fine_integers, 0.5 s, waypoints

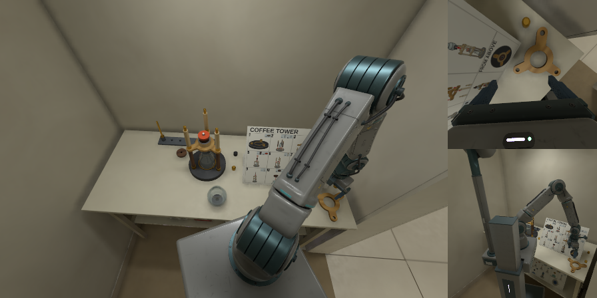R 205 -423 114, 1 -2 -100, -96 -26 -1, 110. Base. Head -19 52. Camera -5 125 861, 58 -20 -79, -33 -94 0
20496,-42291,11350,24898,-19015,322,10990,0,0,0,-3377,9032

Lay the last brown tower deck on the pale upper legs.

16121,-46737,5404,23508,-20837,58,11000,0,1,2,-3375,9032
